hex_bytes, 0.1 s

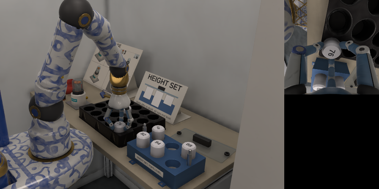R -83 599 1086, 0 100 0, 91 0 42, 44, tips 0 -30 146, 26 15 146, -26 14 146. Base. Camera 673, 1 39 92, 100 -2 0

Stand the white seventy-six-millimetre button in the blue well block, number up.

8008007A1800800800CB7800800800800800800800800800800800800
